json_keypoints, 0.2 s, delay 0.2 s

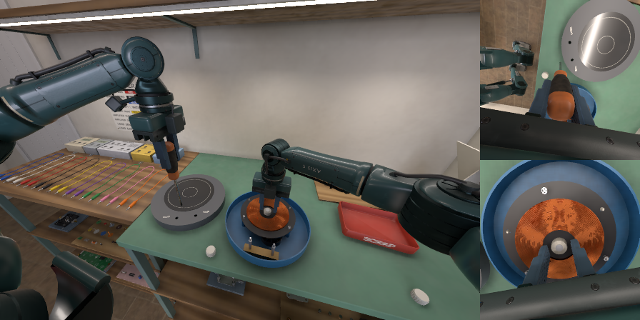R 504 77 76, 0 0 -100, 8 -100 0, 34. L 369 311 286, 0 0 -100, 99 11 0, 29. Base. Camera 114 32 487, 80 30 -51, 35 -94 0
{"right": {"points": [504.7, 77.0, 195.9, 502.1, 104.1, 76.0, 506.3, 50.0, 75.9]}, "left": {"points": [369.2, 310.2, 405.6, 393.2, 313.2, 285.6, 344.7, 307.8, 285.7]}, "base": [0.0, 0.0, 0.000]}

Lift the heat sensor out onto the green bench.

{"right": {"points": [504.4, 77.0, 188.1, 503.2, 87.3, 68.1, 504.8, 67.1, 68.1]}, "left": {"points": [369.2, 310.1, 405.9, 378.9, 311.5, 285.9, 359.0, 309.3, 285.9]}}
